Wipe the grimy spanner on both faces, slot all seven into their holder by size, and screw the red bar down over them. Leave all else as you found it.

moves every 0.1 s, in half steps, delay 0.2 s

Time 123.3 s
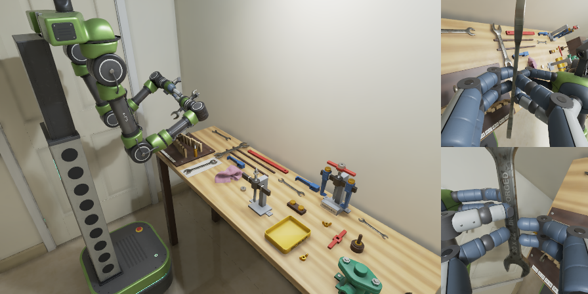C530 R441645614475545586571569485011t500485629i512513631m488513630e400657515 L444640619574559467510442419000t500508644i512492646m488493647e338656606

R499486482
R503474461500500498500
R516466432497506494500
R533466411494512487500 L497500496500500502500
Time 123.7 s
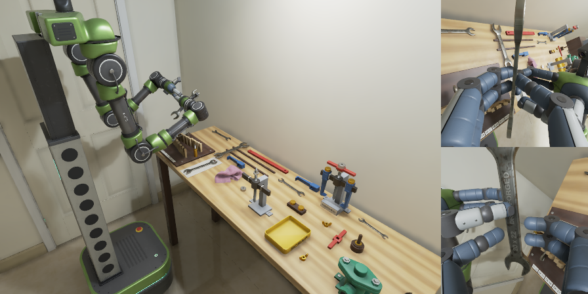C530 R442643610475545586571568484027t500477629i512522631m488521630e400657515 L444639619574558467510442420000t500508644i512492646m488493647e338656606

R551476398490520479500 L500510490504498509500
R564490393485526474500 L504524479508494521500
R574500391482532469500 L508544466515490536500
R578506393482534467500 L510558456519486549500
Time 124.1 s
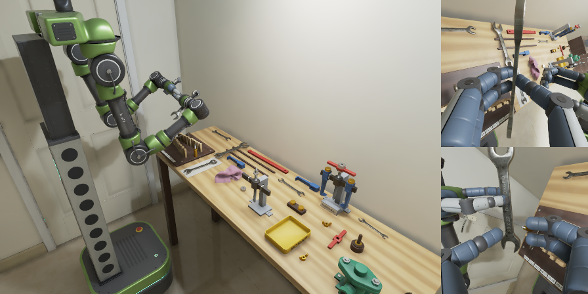C530 R451639593491552585576558472027t500477629i512522631m488521630e398657511 L444642617570565470516445418000t500508644i512492646m488493647e338656606

R580510392482536467500 L513570449523484559500
R578512393482536467500 L515574445523482563500
R581512394482536465500 L514578443523482563500
R579510395480536465500 L516578442523482563500
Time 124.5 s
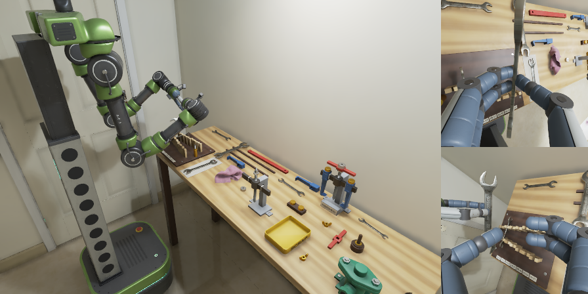C530 R465641575519560578577539450027t500477629i512522631m488521630e395658508 L446655609546588485539465415000t500508644i512492646m488493647e343655604

R579510397480536465500 L514582443524482565500
R577510397480534467500 L517584444523482563500
R576512401482534467500 L514594451520484557500
R571510406482532469500 L511600459516486546500t500473483m500527484
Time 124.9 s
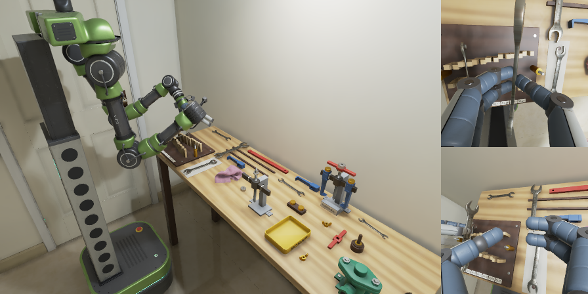C530 R480643557546561564571518432027t500477629i512522631m488521630e393658507 L448670599511599502556495417000t500508644i512492646m488493647e353652601

R559508422485528474500 L504592475511492530500
R544504441488522480500 L500574488
R524502465 L498544498
R507500484497506492500
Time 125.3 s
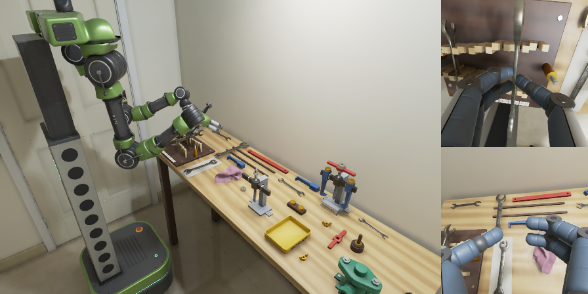C530 R491645544564558551561502421027t500477629i512522631m488521630e392658506 L449685595493599509559511420000t500508644i512492646m488493647e359650598

L496504501
hold
R498498500
hold
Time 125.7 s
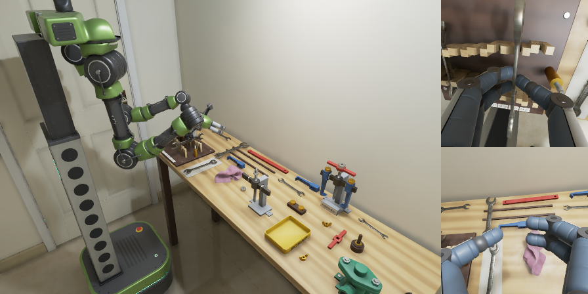C530 R491645542566557549560500420027t500477629i512522631m488521630e391658506 L449687595493599509559511420000t500508644i512492646m488493647e359650598

hold
hold
L498496502
hold
R496498501
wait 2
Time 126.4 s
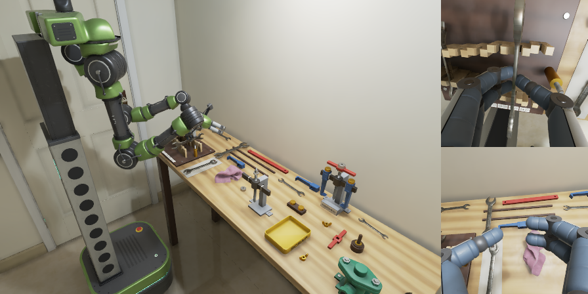C530 R491645542566557549560500420027t500477629i512522631m488521630e392658506 L449687596493599509559511420000t500508644i512492646m488493647e359650598

L498508498
L498518498500502498500
L496526499
L496526499
L496524501t500473484m500527483
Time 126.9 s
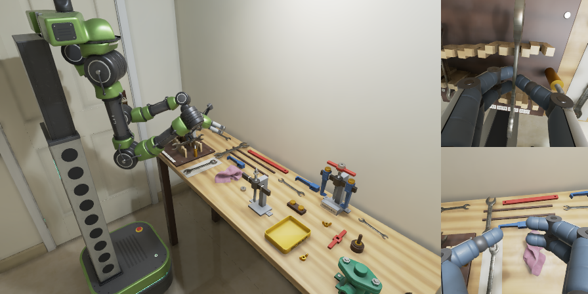C530 R491645542566557549560500420027t500477629i512522631m488521630e391658506 L449690595494599509558511419000t500508644i512492646m488493647e358651598

L498524500
L498516500
hold
hold
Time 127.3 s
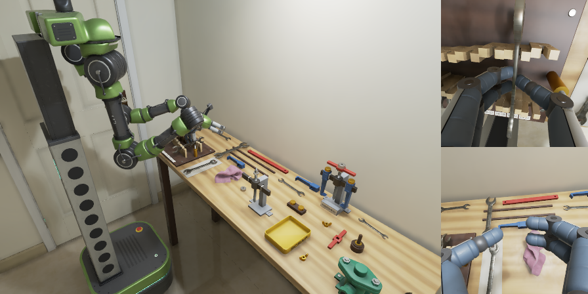C530 R491645542566557549560500420027t500477629i512522631m488521630e391658506 L449694595494599509558510419000t500508644i512492646m488493646e357651598

hold
R497504515494496489500i500499499 Lt500479489i500519490m500521488
R497512529489490473500t500503499i500497499m500498500 L498496500t500493497i500507497m500508497
R497524551482480454500t500502500i500498500 Lt500501500i500499500m500499500
R497532565477474441500t500504498i500497499m500497499 Lt500502500i500498500m500498500
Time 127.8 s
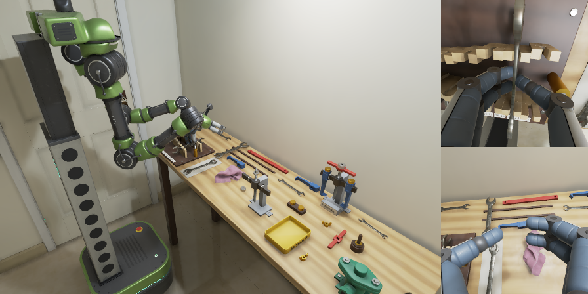C530 R492646544568555549561495421026t500478629i512521630m488521630e390658506 L449694595494599509558510419000t500509644i512492646m488493647e357651598

R497538576472470432500t500500501i500500501m500500501 Lt500503500i500497500m500497500
R498540578471466426500 L496494501t500503499i500496499m500496499
R498538578468462424500t500499501 L496476499t500506500i500495500m500494500
R499540577466460425500 L496452501t500504501
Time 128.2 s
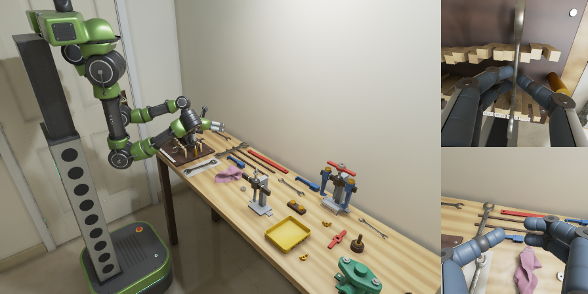C530 R492652556576536554565460435023t500479629i512520631m488520631e382658506 L449694595494599509558510419006t500512644i512489646m488489647e357651598

R501538575465458427500 L492422510502500498500i500497501
R501538573463458429500 L481404522503500495500t500501501
R501534573463456431500i500500499m500500499 L462404547508500488500
R500534571461454432500 L440418572511502482500
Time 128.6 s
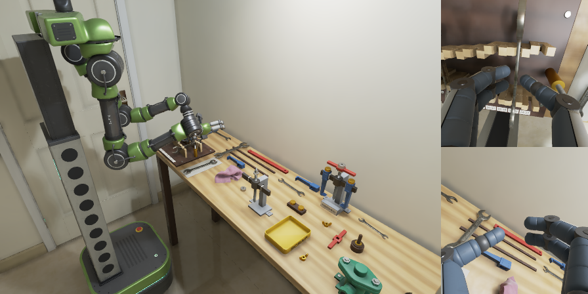C530 R493657568574518565554427458024t500479630i512520631m488520631e380658505 L449685596495599509558510419015t500516645i512485646m488485647e358651598

R502532571462452434500 L425438593516502475500
R502532569460452434500 L419450602517502473500
R504530566460452436500 L415456604517500471500
R503530564459450438500 L415460606517500473500
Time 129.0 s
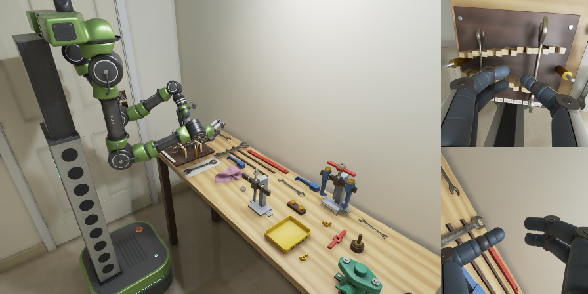C530 R494664582556507582523403492024t500479630i512520630m488520630e386658506 L438671611509598517559508419016t500517646i512485647m488484647e348654600

R505528564459448440500 L417460604519500472500
R505526564457448441500 L417462604519500472500
R505526564457448441500 L417462604519500470500
R505526562457446443500 L417462604519500470500
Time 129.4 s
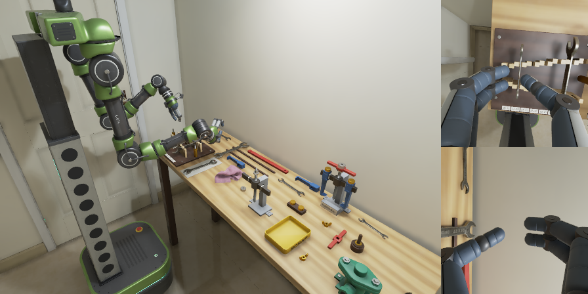C530 R494669592536511593490402515024t500479630i512520630m488520630e395658510 L426665627524594525560506420016t500517646i512485647m488484647e333657600

R505524562457446443500 L417460604519500472500
R505524562456446445500 L417460604519500472500
R505524562456446445500 L417462606519500472500
R503522562456444445500 L417462604519502472500
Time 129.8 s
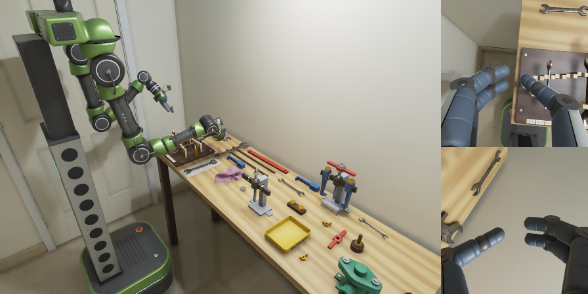C530 R495674604509530595447421530024t500479630i512520630m488520630e405656516 L412657647541584535560504420016t500517646i512484647m488484647e323658596

R503522560456444447500 L417462604519500472500
R503522560454444447500 L417462604519500470500
R503522560454444447500 L420464601517500473500
R503520560454444447500 L425466594518500474500
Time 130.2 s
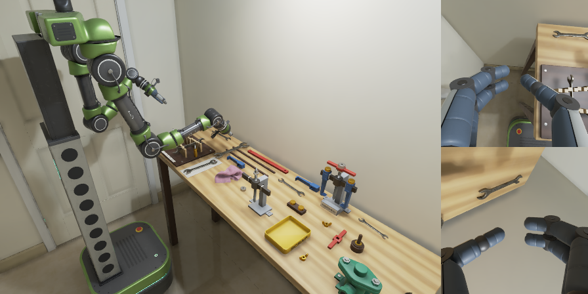C530 R495679615492554584417450524024t500479630i512520630m488520630e414653524 L398651666555571543560502420016t500517646i512484647m488484647e321658593

R501520561456442447500 L437472578515500479500
R501520561456442447500 L452478559511500484500
R501522561454444447500 L470486536
R500522559454444447500 L486492515503498495500
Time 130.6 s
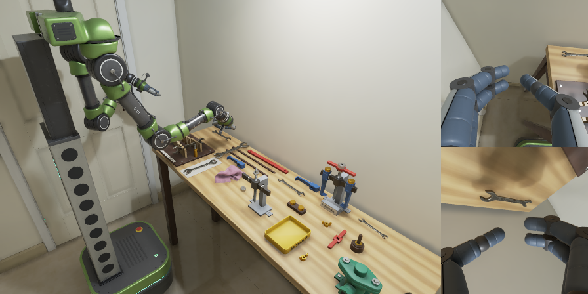C530 R496683624487574565403478505024t500479630i512520630m488520630e420648534 L389646679564560548560500420016t500517646i512484647m488484647e322658597

R498522559454444447500
R498520559454444449500
R498520557457446451500
R497520553459448452500
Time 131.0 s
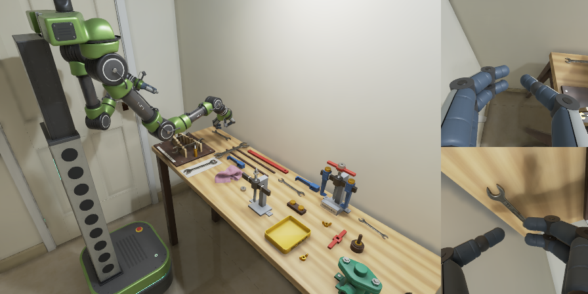C530 R496688635497593535405508470024t500479630i512520630m488520630e423642545 L386645683565557549560500420016t500517646i512484647m488484647e322658597

R497518543467456461500
R498512533474466470500
R499506516485480482500
hold
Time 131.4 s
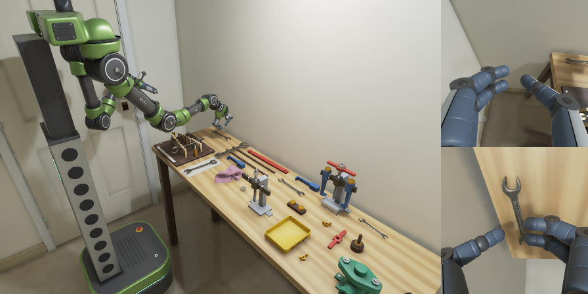C530 R497691642511598517419519445024t500479630i512520630m488520630e424637554 L386645683565557549560500420016t500517646i512484647m488484647e322658597

R500500498
hold
hold
hold
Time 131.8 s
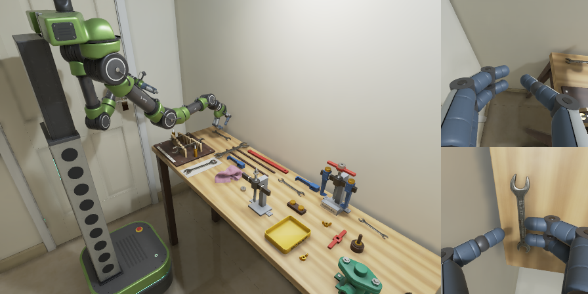C530 R497692644516598513424521439024t500479630i512520630m488520630e423636555 L386645683565557549560500420016t500517646i512484647m488484647e322658597

hold
hold
R501498494 L501500496
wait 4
R500514498
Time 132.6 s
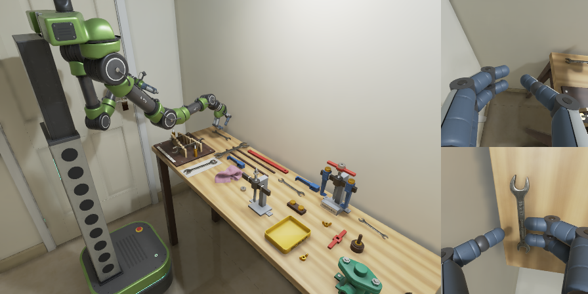C530 R497692643516598513423521439024t500479630i512520630m488520630e424636555 L386645682565557549560500420016t500517646i512484647m488484647e322658597

R500532498500500498500
R502554498
R502564498
R502564498
R502556498
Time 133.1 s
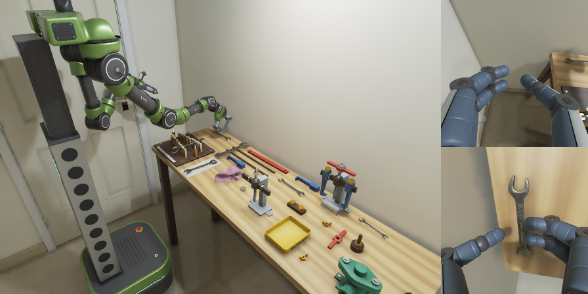C530 R497698643516598513424521439024t500479630i512520630m488520630e424635556 L386645682565557549560500420016t500517646i512484647m488484647e322658597

R500546498
R499538496
R499524496
hold
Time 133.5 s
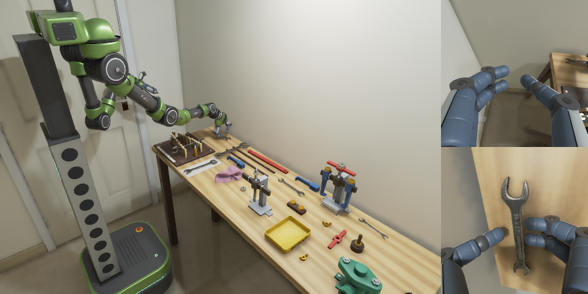C530 R498709643517598513424521439024t500479630i512520630m488520630e426633558 L386645683565557549560500420016t500517646i512484647m488484647e322658597

Ri500500501m500500501
hold
hold
R499502496t500505500i500496501m500496501 Lt500503500i500496500m500497500
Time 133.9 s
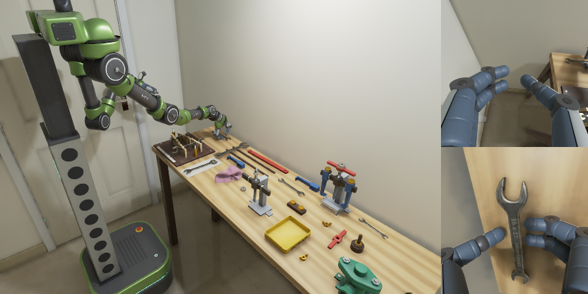C530 R498710643517598513424521439023t500479630i512519630m488519630e426632559 L386645682565557549560500420016t500517646i512484647m488484647e322658597

R499500496
Rt500505500i500496501m500496501 Li500497500
Rt500505500i500496501m500496501
Rt500505500i500495500m500496500
Rt500505500i500495500m500495500
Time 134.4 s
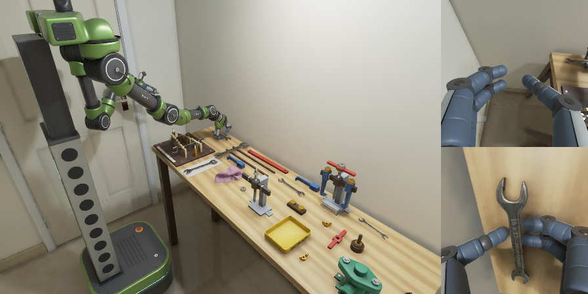C530 R498710643517598513424521439012t500485630i512514630m488514630e426632559 L386645683565557549560500420022t500520646i512481647m488482647e322658597

Rt500505500i500495500m500495500
Rt500505500i500500501m500500501
Rt500501499i500499499m500499499
Rt500504496i500496497m500496497
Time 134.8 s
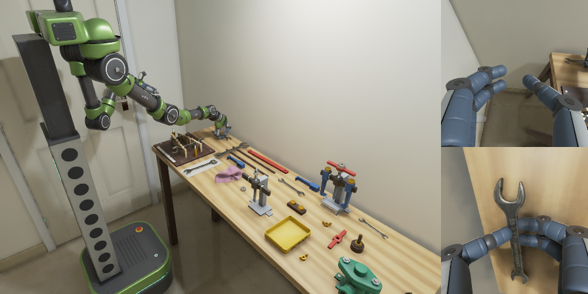C530 R498709643517598513424521439005t500489630i512511631m488512632e426632559 L386645682565557549560500420022t500520646i512481647m488482647e322658597

R497500496t500508494i500492496m500492496
Rt500511493i500491495m500491495
R497496496
R500492498
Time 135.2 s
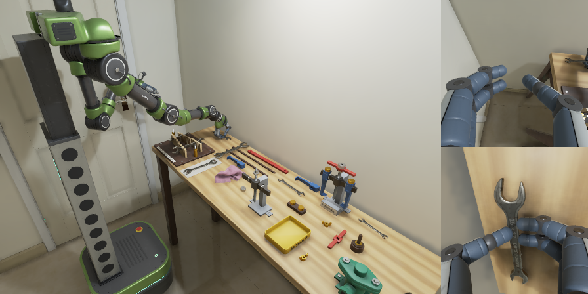C530 R498710643517598513424521439005t500489629i512511631m488511631e426633558 L386645683565557549560500420022t500520646i512481647m488482647e322658597

R500486498
R500478498
R500460498
R498440498
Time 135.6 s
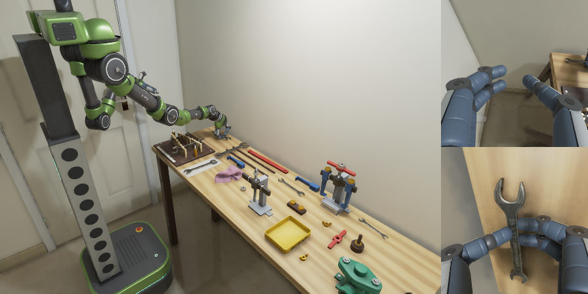C530 R498709643517598513424521439005t500489629i512511631m488511631e426633558 L386645683565557549560500420022t500520646i512481647m488482647e322658597

R497412496505504503500
R495392493508508511500
R490396490519518525500
R483418485527526538500
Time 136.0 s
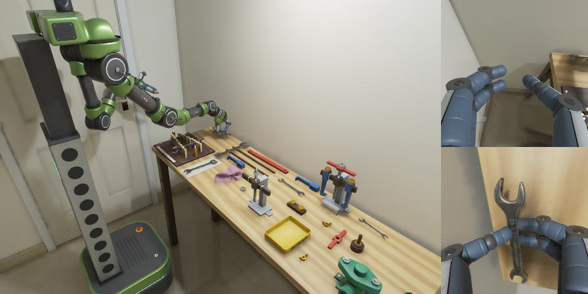C530 R497698643516598514423521440005t500489629i512511631m488511631e424636555 L386645683565557549560500420022t500520646i512481647m488482647e322658597

R480448481533534547500
R478466481535536551500
R478478480536538553500
R478480481536538553500
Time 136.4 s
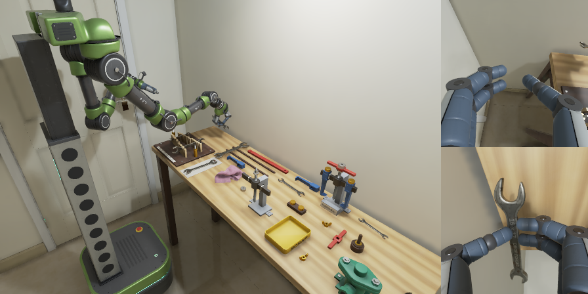C530 R494685641496595530410509458005t500489630i512511630m488511631e425639550 L386645682565557549560500420022t500520646i512481647m488482647e322658597

R478480481536538553500
R478482480534538553500
R476482482534538553500
R476484480532538553500
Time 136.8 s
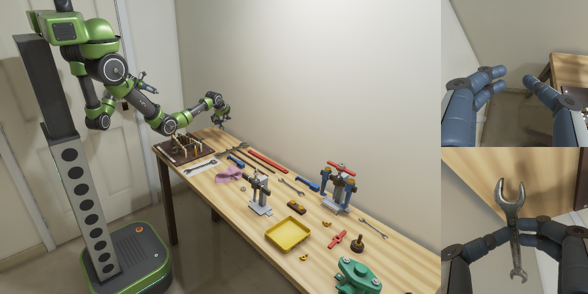C530 R490682639480584550403490477005t500489630i512511630m488511631e425642544 L386645682565557549560500420022t500520646i512481647m488482647e322658597

R474482482532538553500
R474482482530536556500
R474484480528536556500
R474484482526536556500
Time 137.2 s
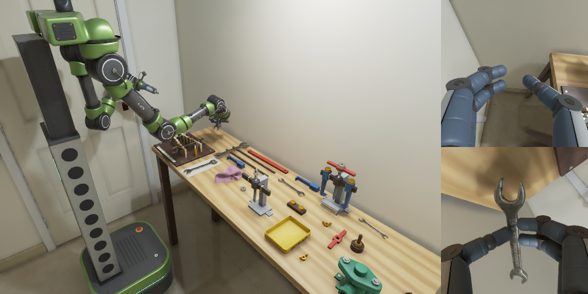C530 R486679637470564570407463494005t500489630i512511630m488511631e422646538 L386645682565557549560500420022t500520646i512481647m488482647e322658597

R472484481526536556500
R473482483525536559500
R471482483525536559500
R471482483523534559500
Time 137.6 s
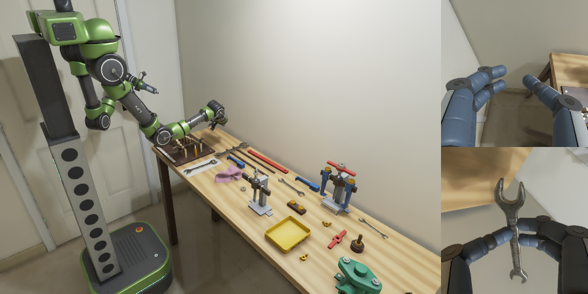C530 R481675634470538587428431505005t500489630i512511630m488511630e418649532 L386645682565557549560500420022t500520646i512481647m488482647e322658597

R471484483521534559500
R471482483519534562500
R471482483519532562500
R469480483517532564500
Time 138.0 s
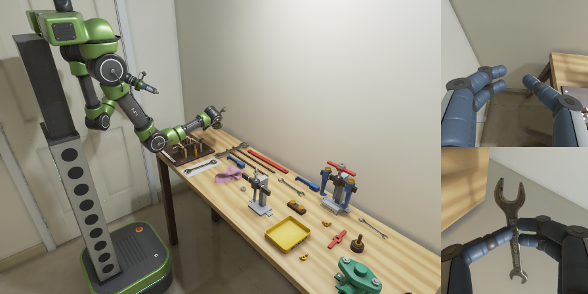C530 R476672632480517596457410507005t500489630i512511630m488511630e413653526 L386645682565557549560500420022t500520646i512481647m488482647e322658597

R469480483515530564500
R469480483513530565500
R469480483512528565500
R467480484512526565500
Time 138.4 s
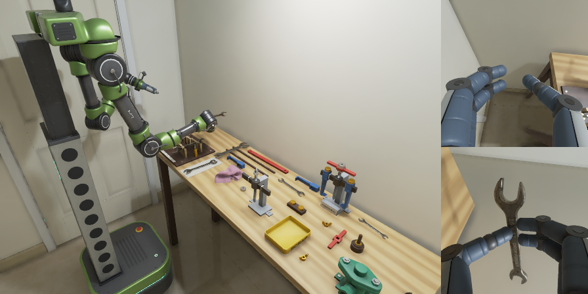C530 R472669630492504600490401503005t500489630i512511630m488511630e406655521 L386645682565557549560500420022t500520646i512481647m488482647e322658597

R467478484510526567500
R469478485510524567500
R469476483506522568500
R469476483506520568500
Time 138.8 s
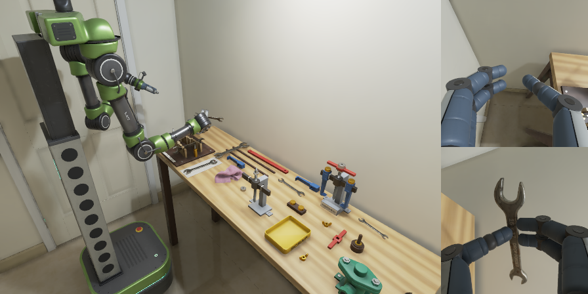C530 R467666627509498600529404495005t500489630i512511630m488511630e400657516 L386645682565557549560500420022t500520646i512481647m488482647e322658597

R469476483502520571500
R467476484502518571500 L501498496500502500500
R467474484500514571500t500512491i500492496m500493496 L507496481496506499500
R467474484498512571500 L517492460489510498500
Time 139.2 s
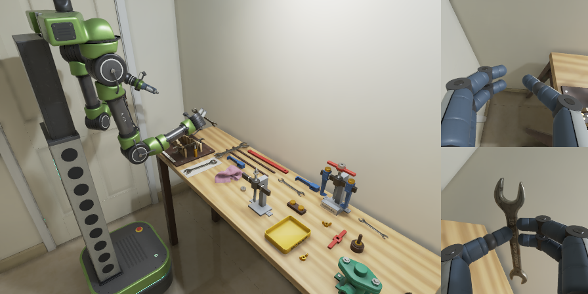C530 R463662625522501598563424487005t500489630i512511630m488511630e395658513 L386645682565557549560500420022t500520646i512481647m488482647e322658597

R469474483496510572500 L531488436481516497500
R469474483495508572500 L542486417475520498500
R468474481495506572500 L550482402471524497500
R470472481492504570500 L554482395469528495500
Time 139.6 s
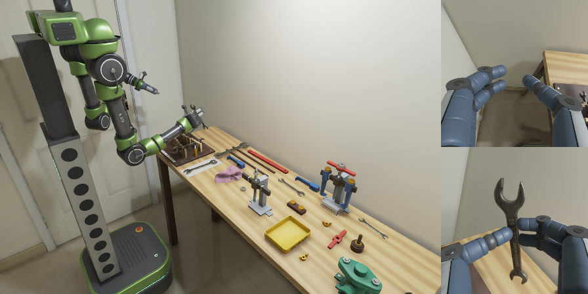C530 R457658622527513596588456481005t500489630i512511630m488511630e393658511 L390644675569560541555494417022t500520646i512481647m488482647e322658597

R470472481490502571500 L558482390469530495500
R471472483488498571500 L557482388467530496500
R469472483486496571500 L557482388467530496500
R469472483486492570500 L557482388467530496500
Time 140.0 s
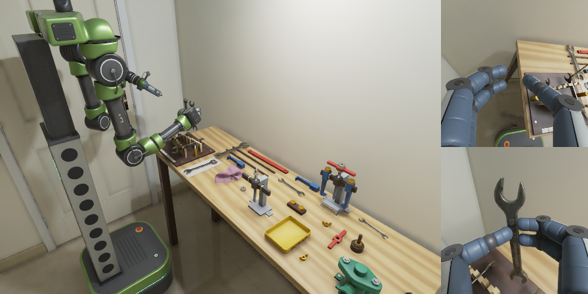C530 R452654620521527594598495480005t500489629i512511630m488511630e393658511 L400641657575564519541477412022t500520646i512481647m488482647e323658597

R469472483484490570500 L559482388467530496500
R471472483484488570500 L557482388467528496500
R473474483484486568500 L554482395469526495500
R474476482485486564500 L550484402471524495500
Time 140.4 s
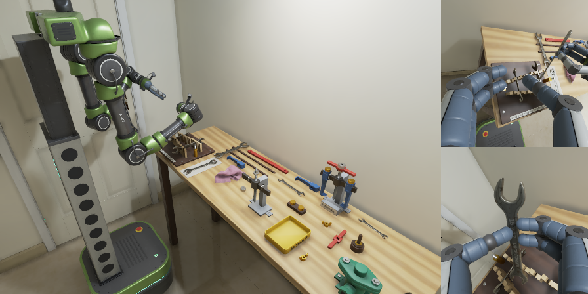C530 R446650617502540592593534483005t500489629i512511630m488511630e396657513 L410639638577564493526460412022t500520646i512481647m488482647e323658597

R477480486487488551500 L543488419475522494500
R482484489489490541500 L532490438481518495500
R486490492494494523500 L518494462
L507496481
